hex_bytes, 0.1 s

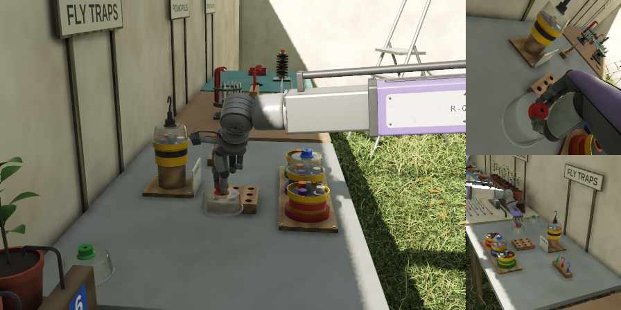R -25 416 1062, 0 100 0, -19 -1 98, 20, tips 15 29 121, 23 64 123, 6 64 123, -8 29 71, -16 30 61. Base. Camera 521, 0 30 95, 100 0 0

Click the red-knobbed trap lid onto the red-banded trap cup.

6CC8327577F77F2913F2380681E7EE8007EE7F98027ED7F58017FC7F28028017F0800800800
